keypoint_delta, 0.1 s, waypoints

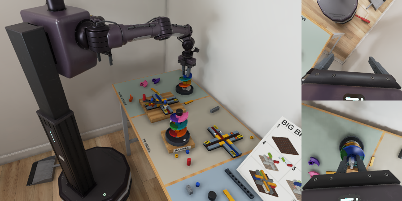R 219 669 1200, 0 100 -1, 69 0 -72, 28. L -353 666 1405, 0 100 0, -81 0 58, 110. Base. Camera 797, -1 59 81, 100 2 0

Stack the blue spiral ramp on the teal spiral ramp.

R500500499492499511508499492 L500500500500500500500500500 B500500500
